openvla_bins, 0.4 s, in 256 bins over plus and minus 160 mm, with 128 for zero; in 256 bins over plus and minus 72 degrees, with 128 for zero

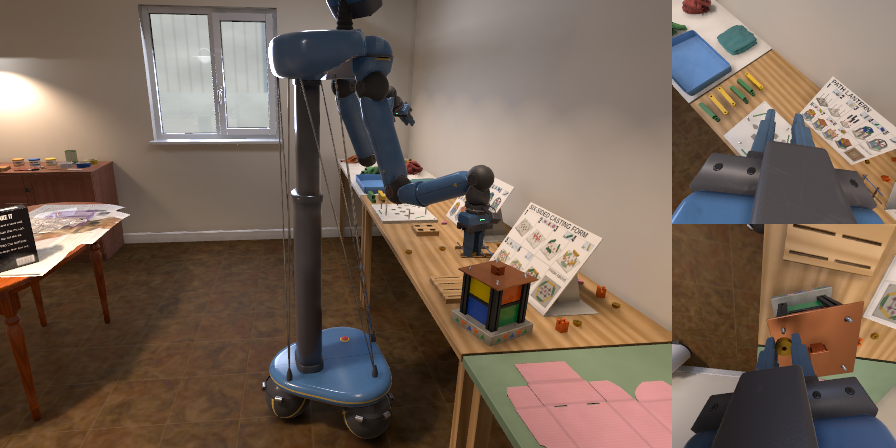R 407 83 1309, -1 95 31, 90 -13 42, 22. L 378 -523 2254, 56 46 69, 67 24 -71, 26. Base. Camera 1523, 1 -95 -31

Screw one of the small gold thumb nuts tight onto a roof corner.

127 141 131 128 128 128 32 128 128 128 128 128 128 70 128 128 128
